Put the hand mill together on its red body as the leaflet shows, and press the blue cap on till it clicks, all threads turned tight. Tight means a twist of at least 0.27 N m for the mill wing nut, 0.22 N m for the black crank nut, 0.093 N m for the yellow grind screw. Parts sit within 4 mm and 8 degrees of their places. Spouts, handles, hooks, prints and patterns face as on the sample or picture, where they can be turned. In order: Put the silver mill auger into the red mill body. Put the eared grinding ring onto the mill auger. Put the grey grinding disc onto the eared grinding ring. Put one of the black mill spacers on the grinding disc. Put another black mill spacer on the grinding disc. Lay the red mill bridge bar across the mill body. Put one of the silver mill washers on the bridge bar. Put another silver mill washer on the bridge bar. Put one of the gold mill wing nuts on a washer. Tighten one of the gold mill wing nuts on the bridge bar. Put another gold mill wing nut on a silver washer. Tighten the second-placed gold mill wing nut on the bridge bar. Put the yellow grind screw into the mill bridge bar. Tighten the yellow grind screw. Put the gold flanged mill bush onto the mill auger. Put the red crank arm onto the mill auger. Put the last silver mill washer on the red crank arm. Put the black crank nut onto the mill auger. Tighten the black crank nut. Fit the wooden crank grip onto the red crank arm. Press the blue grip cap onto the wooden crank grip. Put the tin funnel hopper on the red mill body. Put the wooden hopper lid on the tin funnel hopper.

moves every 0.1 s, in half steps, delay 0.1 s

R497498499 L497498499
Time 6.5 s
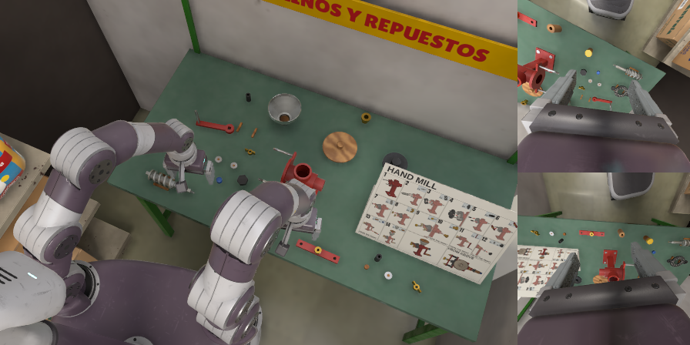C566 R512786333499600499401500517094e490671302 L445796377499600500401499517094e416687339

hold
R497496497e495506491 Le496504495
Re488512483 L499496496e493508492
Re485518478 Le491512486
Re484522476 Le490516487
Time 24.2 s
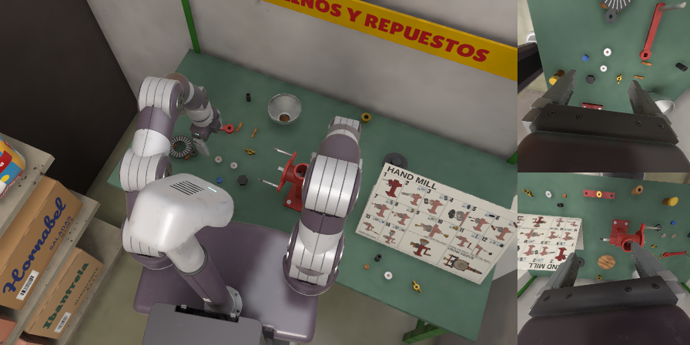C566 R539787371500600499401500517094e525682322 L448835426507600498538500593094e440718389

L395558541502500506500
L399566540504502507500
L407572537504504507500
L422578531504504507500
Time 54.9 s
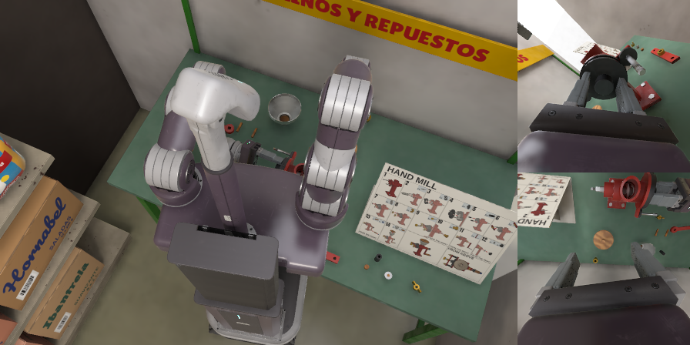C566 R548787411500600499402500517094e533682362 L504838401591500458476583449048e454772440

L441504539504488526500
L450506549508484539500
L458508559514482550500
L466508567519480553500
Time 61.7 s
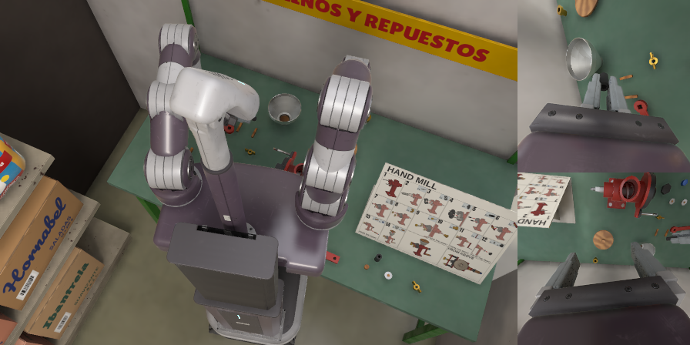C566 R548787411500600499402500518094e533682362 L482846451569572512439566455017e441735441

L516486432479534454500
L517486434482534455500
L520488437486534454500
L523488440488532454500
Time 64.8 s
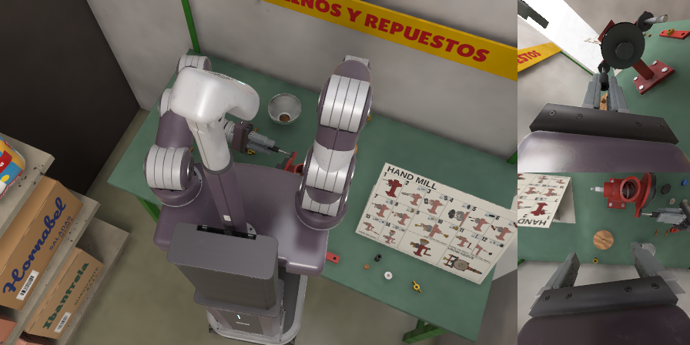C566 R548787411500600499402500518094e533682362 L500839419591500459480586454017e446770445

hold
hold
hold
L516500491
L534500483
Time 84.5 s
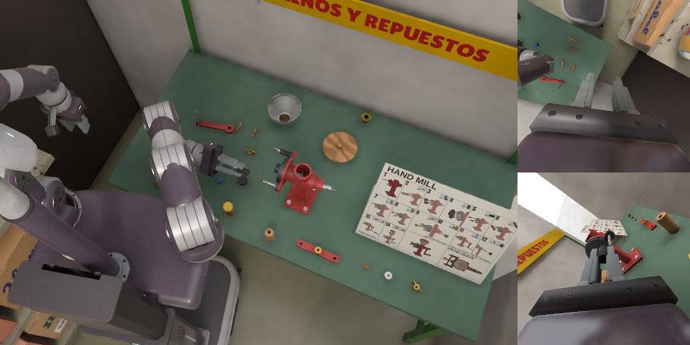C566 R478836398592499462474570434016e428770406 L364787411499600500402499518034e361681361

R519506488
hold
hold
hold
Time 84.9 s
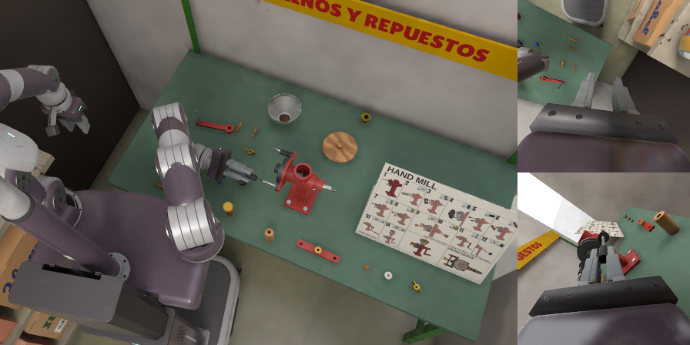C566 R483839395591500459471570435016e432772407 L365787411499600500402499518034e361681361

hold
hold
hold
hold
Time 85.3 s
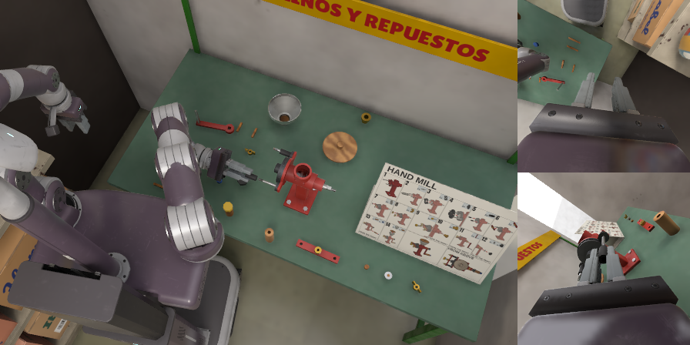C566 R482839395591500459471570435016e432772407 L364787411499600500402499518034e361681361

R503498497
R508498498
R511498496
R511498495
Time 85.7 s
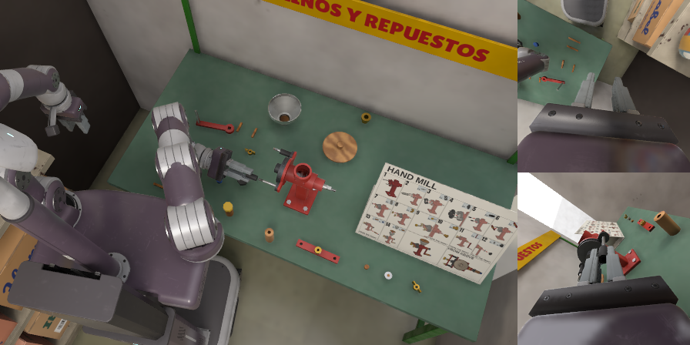C566 R483838395591500459471570435016e433771407 L364787411499600500402499518034e361681361

R510500493
R510500493
R513498494
R511498495
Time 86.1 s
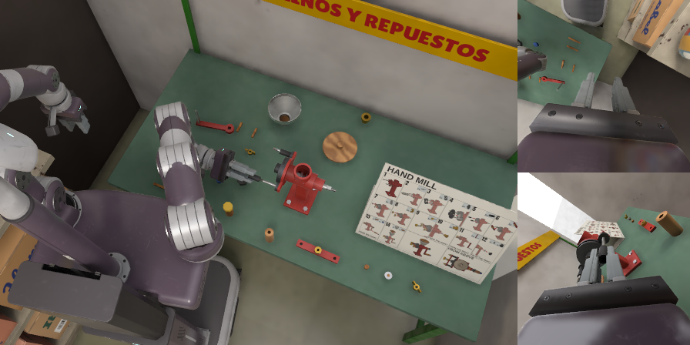C566 R485839394591500459471570435016e434771407 L364787411499600500402499518034e361681361

R511498495
R511498495
R511500495
R511500495
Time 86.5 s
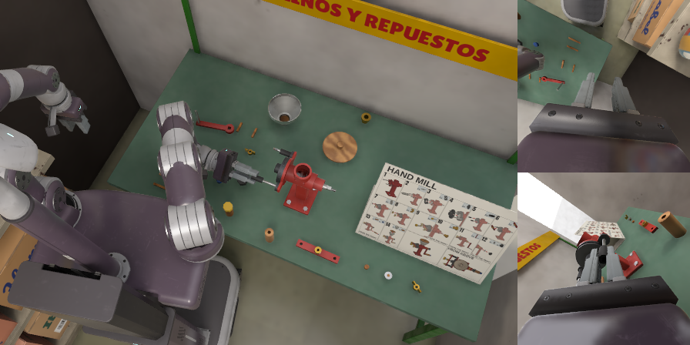C566 R487838393591500459471570435016e436771407 L364787411499600500402499518034e361681361

R501498497
hold
R501500497
hold
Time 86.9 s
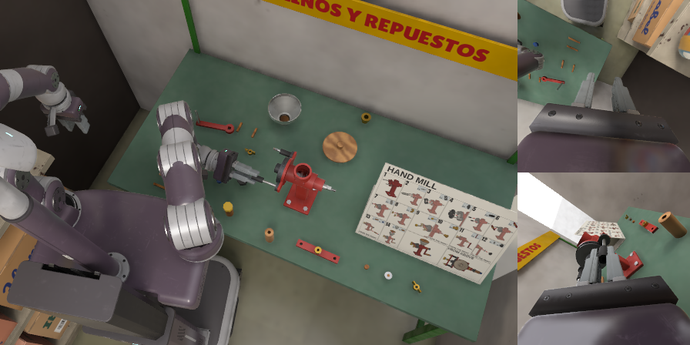C566 R488838393591500459471570435016e436771407 L364787411499600500402499518034e361681361

hold
hold
hold
hold
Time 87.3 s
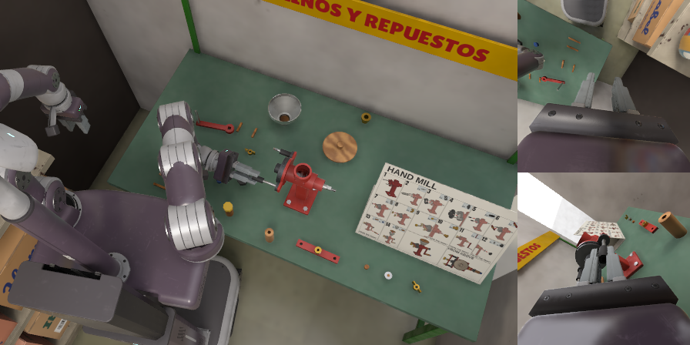C566 R488838393591500459471570435016e436771407 L365787411499600500402499518034e361681361

hold
hold
R500498500
R498500501
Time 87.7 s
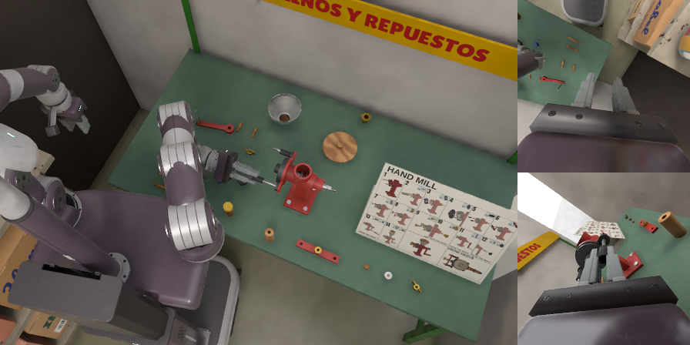C566 R488838393591500459471570435016e436771407 L365787411499600500402499518034e361681361

hold
R503500497
R507498496
R509498495
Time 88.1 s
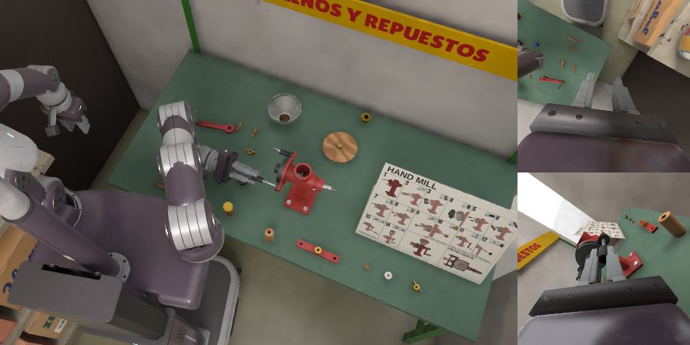C566 R487839393591499459471570435016e436771407 L364787411499600500402499518034e361681361

R511498495
R501500497
hold
hold
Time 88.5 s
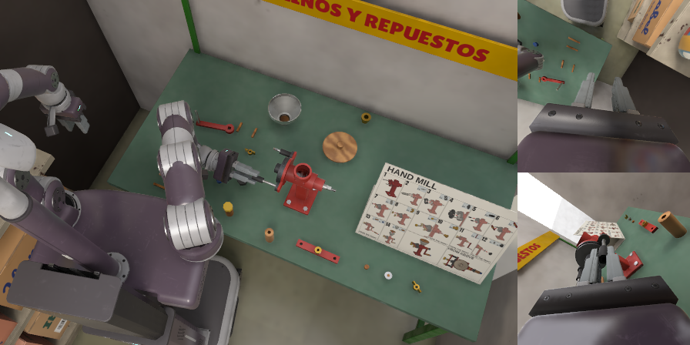C566 R488839393591500459471570435016e436771407 L364787411499600500402500518034e361681361

hold
hold
hold
hold
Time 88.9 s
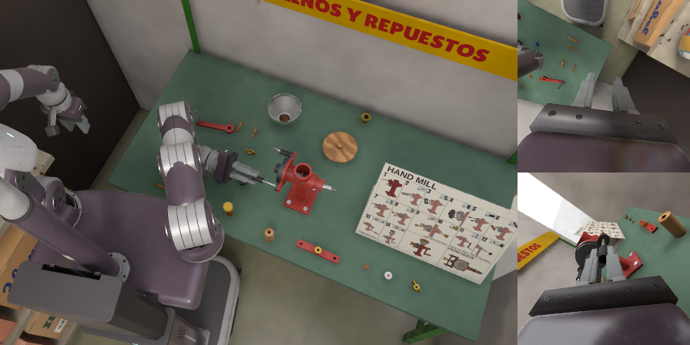C566 R488839393591499459471570435016e436771407 L364787411499600500402499518034e361681361

hold
R499498498
R501498497
R505498496
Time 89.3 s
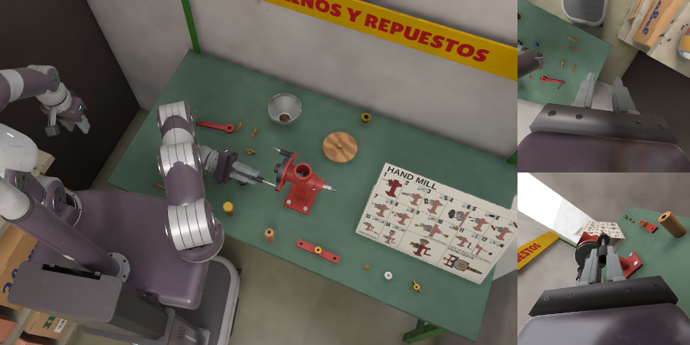C566 R487839393591500459471570435016e436771407 L364787411499600500402499518034e361681361

R509500495
R511500495
hold
R503498497503500501500
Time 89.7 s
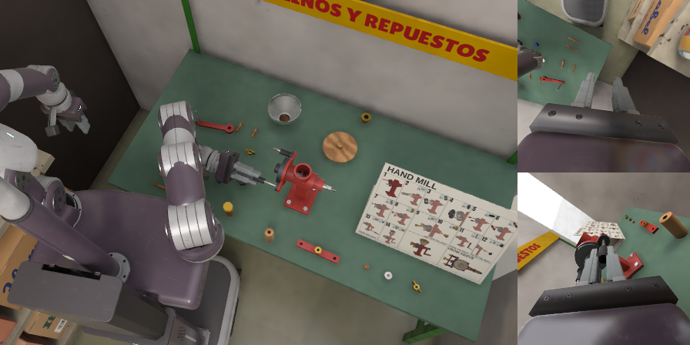C566 R489839393591499459471570435016e437771408 L364787411499600500402499518034e361681361

hold
R501500497
R501500497
hold
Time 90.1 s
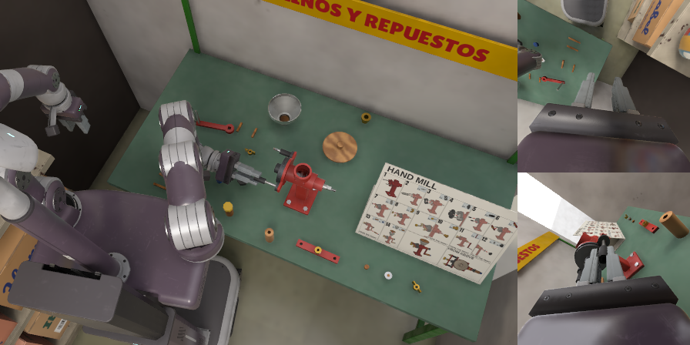C566 R489838393591500459471571435016e437770408 L365787411499600500402499518034e361681361

hold
hold
R518498490
R534498483
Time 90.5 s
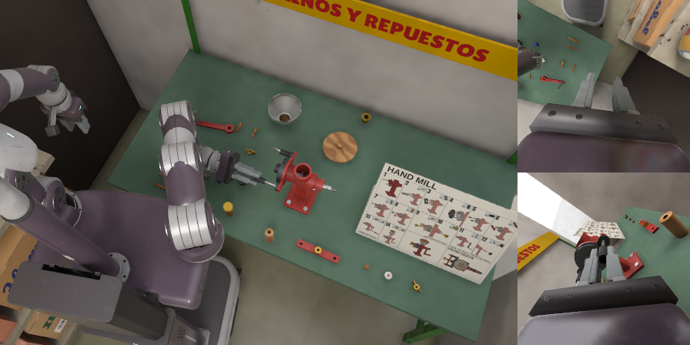C566 R489839392591500459471571435016e437771408 L364787411499600500402499518034e361681361

R540500481
R536500482
R524500488
R511498495
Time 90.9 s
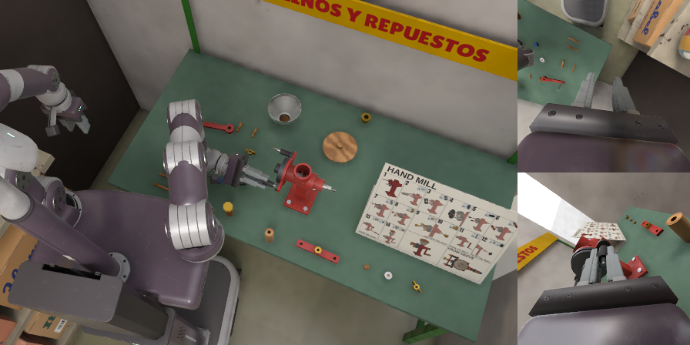C566 R496839389591500459471571435016e443770408 L365786411499600500402499518034e361681361

R503498497
R501500497500500500518
R501500497
hold
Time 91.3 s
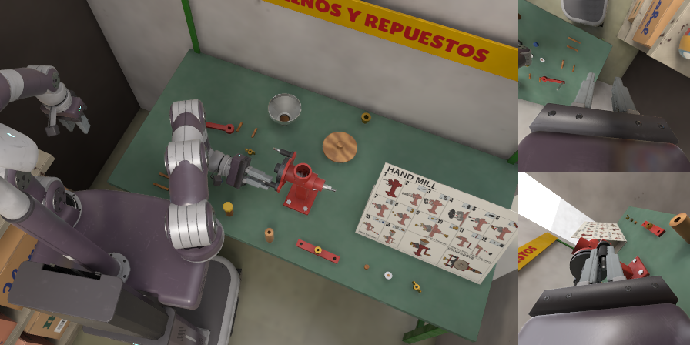C566 R498839389591500459471571435017e445770409 L365787411499600500402499518034e361681361

hold
hold
hold
hold
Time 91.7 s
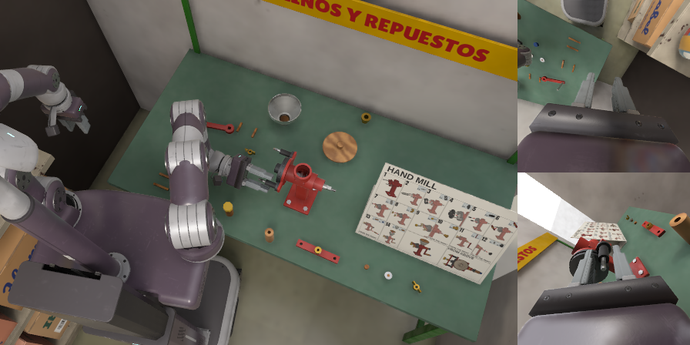C566 R498839389591500459471571435034e445770409 L365786411499600500402499518034e361681361

R499498498
R497498499
hold
hold
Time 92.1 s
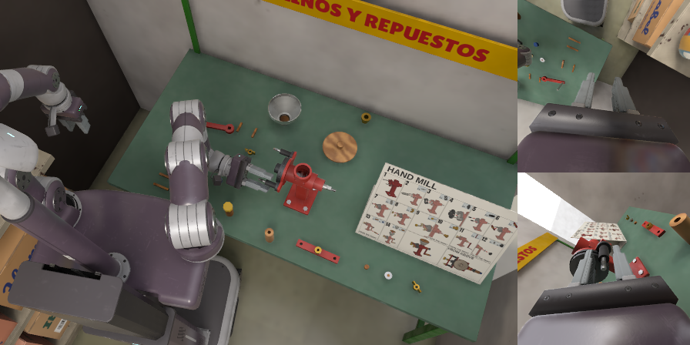C566 R498839389591500459471571435034e444770409 L365786411499600500402499518034e361681361

hold
hold
hold
hold
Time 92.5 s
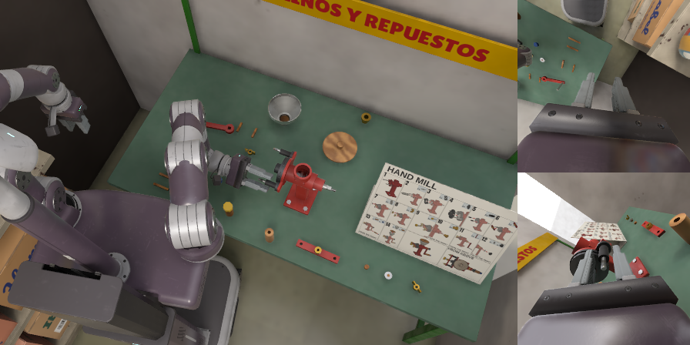C566 R497839389591500459471571435034e444770408 L365787411499600500402499518034e361681361

hold
hold
hold
hold
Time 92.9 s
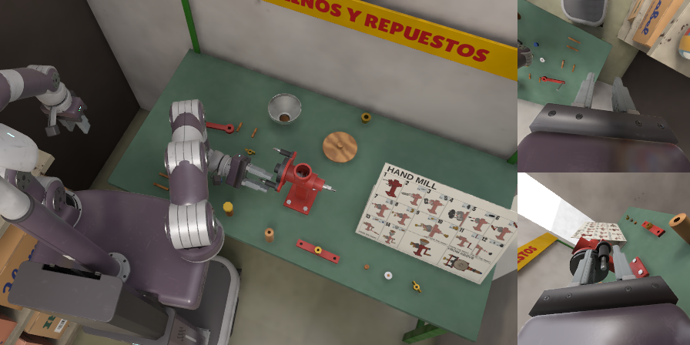C566 R497839389591500459471571435034e444770408 L365787411499600500402499518034e361681361

hold
hold
hold
hold
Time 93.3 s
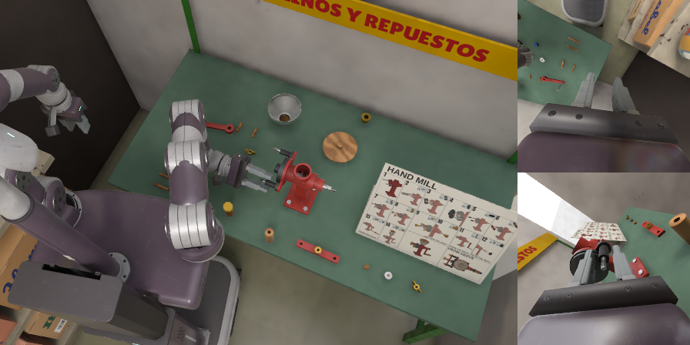C566 R498839389591500459471571435034e444770408 L365787411499600500402499518034e361681361

R472498511
R442498522500498500508
R429492528500492500500
R437484526500488500500
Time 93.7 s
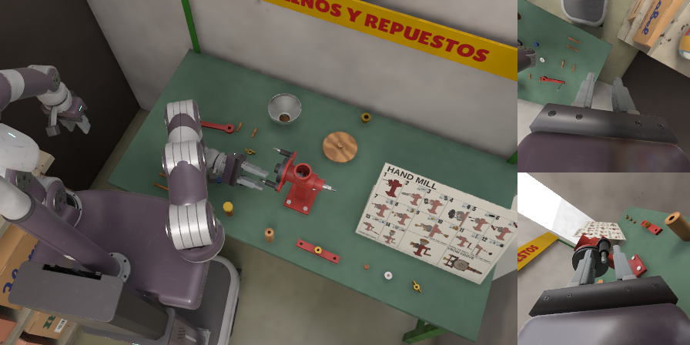C566 R492838391592500460471571435042e439770408 L365786411499600500402499518034e361681361

R462472512496490501500
R490464495492496507500
R518462478484504524500
R535464464475508541500
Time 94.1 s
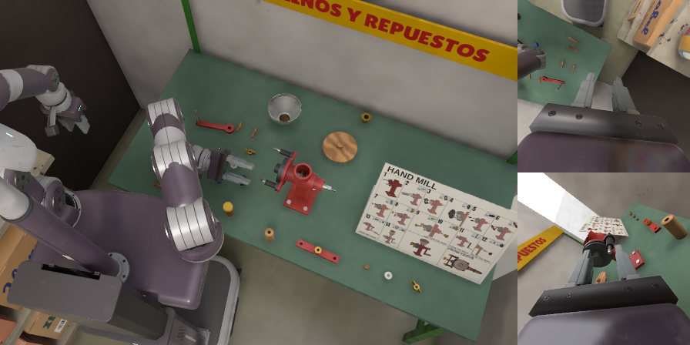C566 R483833394594501466474568431042e431765406 L364787411499600500402499518034e361681361

R546470454469504554500
R555476449465496561500
R560486445463488564500
R564494442466480565500
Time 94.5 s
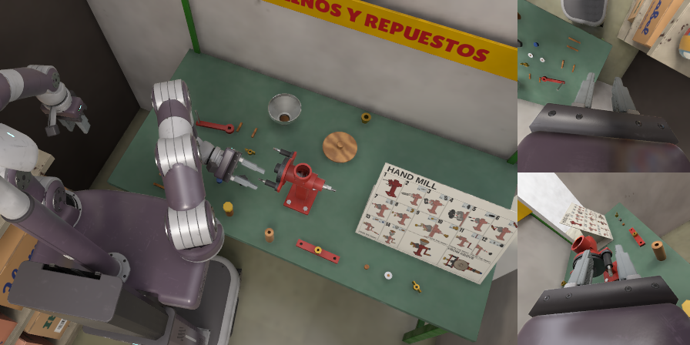C566 R492827386588526461454539421042e441743407 L364787411499600500402499518034e361681361

R566506437474478565500
R564516436484482562500
R559522440495490556500
R554526443503496551500
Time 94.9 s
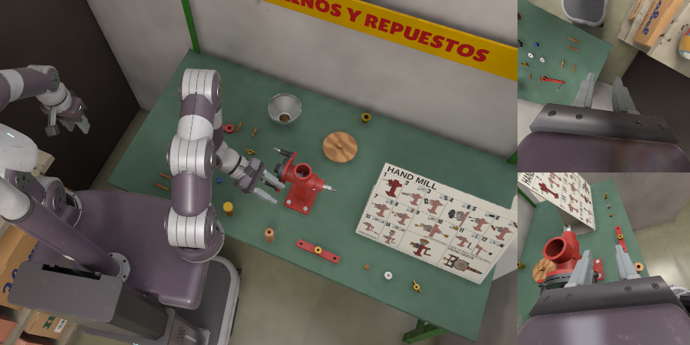C566 R505828373574558465456502410042e463727401 L365787411499600500402500518034e361682361

R549530449512502546500
R544534453519506540500
R541536456523510535500
R541538458527510532500
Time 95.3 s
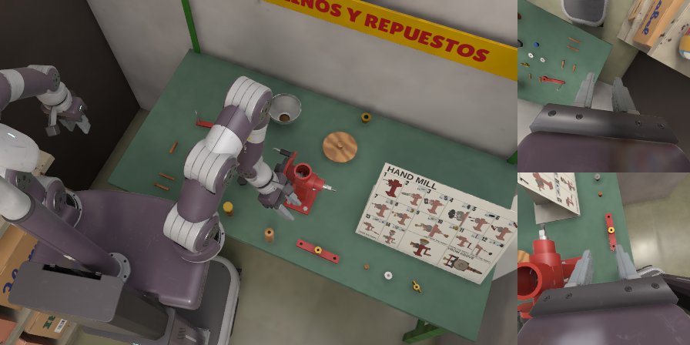C566 R516835363549582470457493410042e490719386 L365786411499600500402500518034e361682361

R542544460529510531500
R544550459530510530500
R544560459530508530500
R546568458528502529500
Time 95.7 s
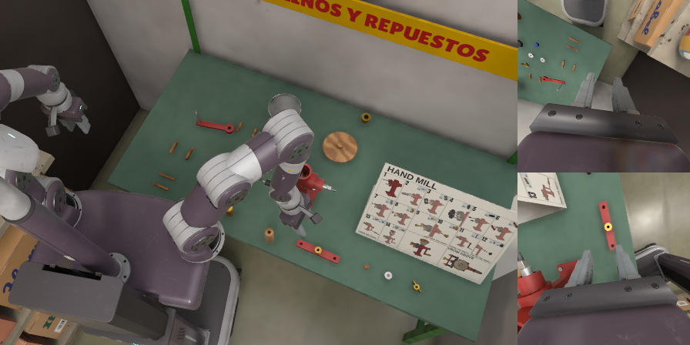C566 R524845354527595486450501413042e510721364 L365786411499600500402499518034e361682361

R540576460520494529500
R532576467511486528500
R519564479502484520500
R507546487498486513500
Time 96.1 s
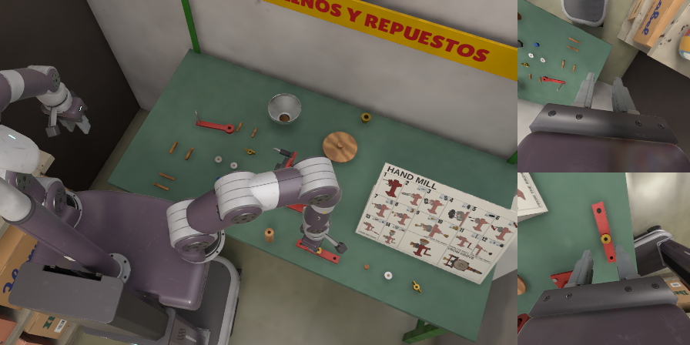C566 R532861347505600501452503412042e523734345 L365786411499600500402499518034e361682361

R499524496
R500506500500496500500
hold
hold
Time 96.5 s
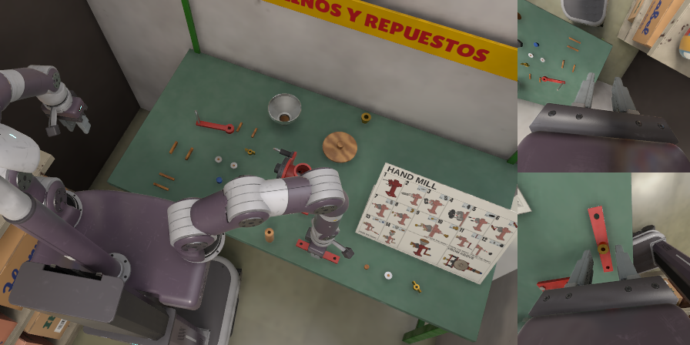C566 R533868345499600500458499409042e526741344 L365786411499600500402499518034e361682361

hold
hold
R499498503
R497498503
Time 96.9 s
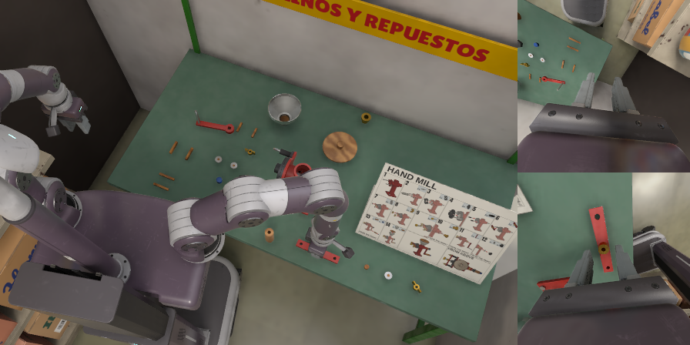C566 R534868345499600500458500409042e526741344 L365786411499600500402499518034e361682361

hold
hold
hold
hold
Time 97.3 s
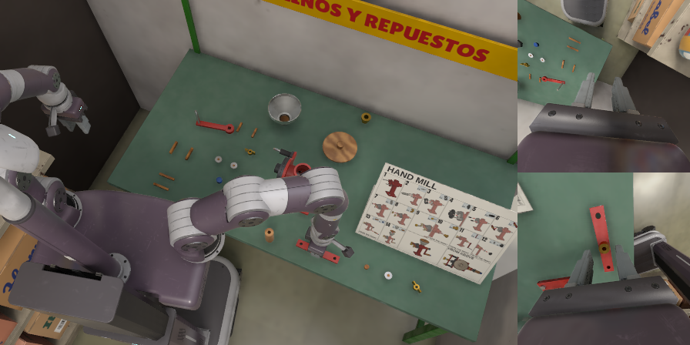C566 R533868346499600500458500409042e526741344 L365786411499600500402499518034e361682361

hold
hold
hold
hold
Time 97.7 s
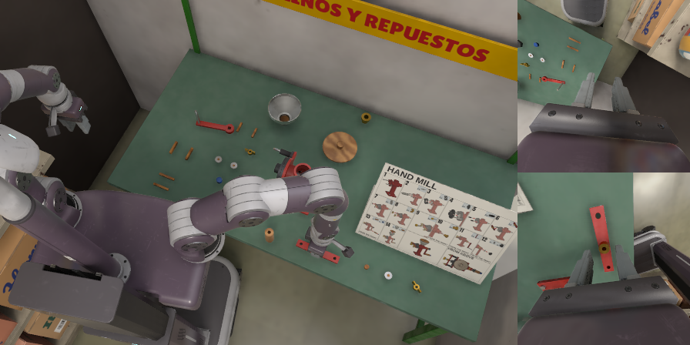C566 R533868346499600500458500409042e526741344 L365786411499600500402499518034e361682361

hold
R497514499
R499530498
R499534498
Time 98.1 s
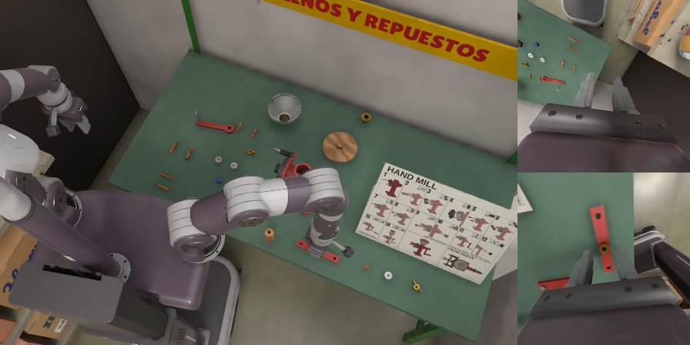C566 R533869346499600500458500409042e526742344 L365786411499600500402499518034e361681361

R499530498e496532499 Le501500502
R497526499e494528500
R498522501e496526499 Le499502496
R498514501
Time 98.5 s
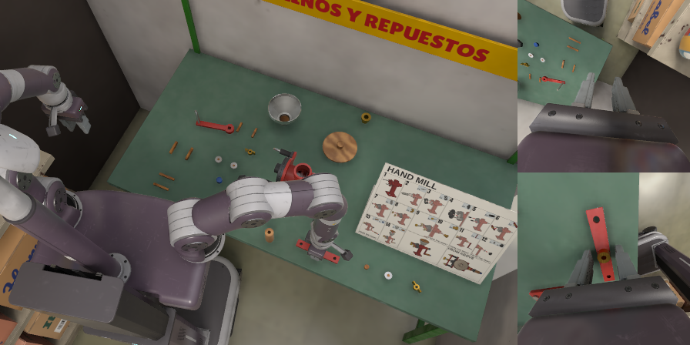C566 R533876345499600500458499409042e526749344 L365786411499600500402499518034e361682361

hold
hold
R497498499500500500460
R497498499500500500460
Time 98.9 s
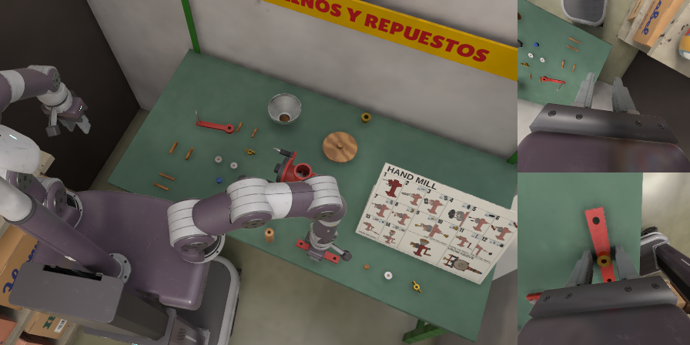C566 R534878345499600500458500409042e526752344 L365786411499600500402499518034e361682360

R498498501500500500470
hold
hold
hold
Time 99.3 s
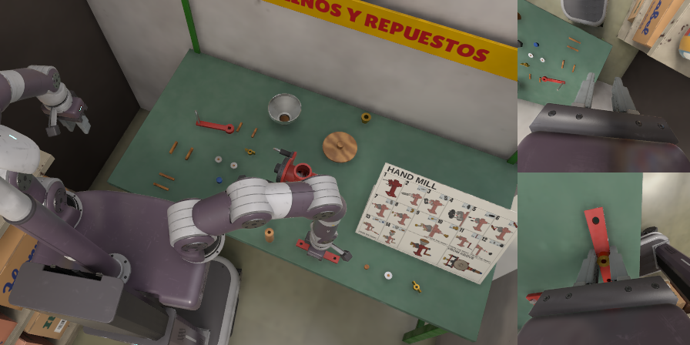C566 R534878345499600500458500409023e526752344 L365786411499600500402499518034e361682360

hold
hold
hold
hold
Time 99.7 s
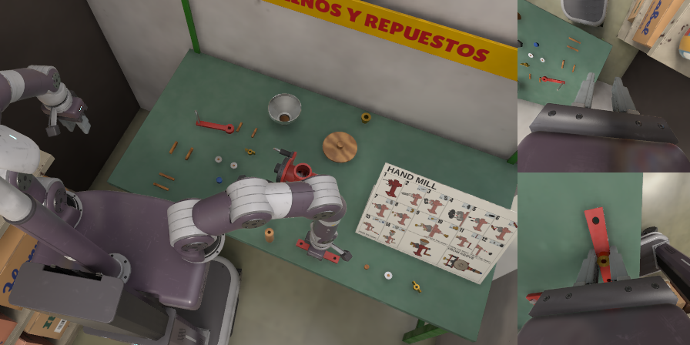C566 R533878345499600500458500409023e526752344 L365786411499600500402499518034e361682360

hold
hold
hold
hold
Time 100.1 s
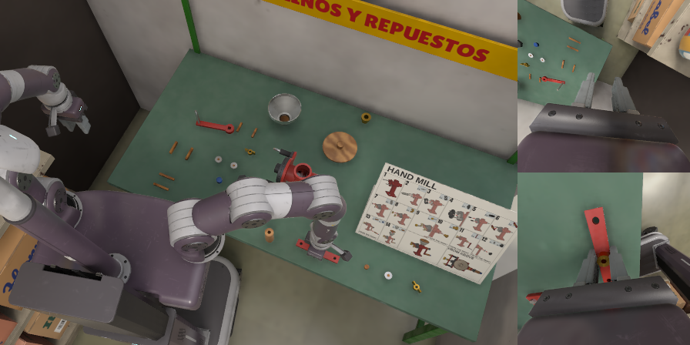C566 R533878345499600500458500409023e526752344 L365786411499600500402499518034e361682360

hold
hold
hold
hold
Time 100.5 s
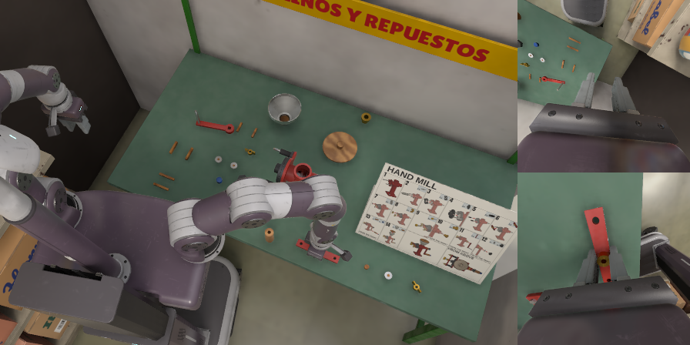C566 R533878345499600500458500409023e526752344 L365786411499600500402499518034e361682360

hold
hold
hold
hold
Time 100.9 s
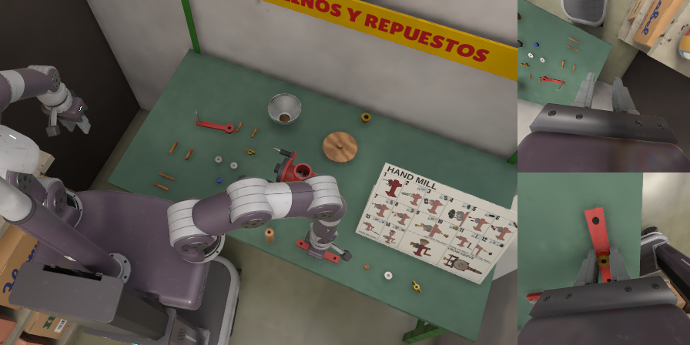C566 R533878345499600500458500409023e526752344 L365786411499600500402499518034e361682360

hold
hold
hold
hold
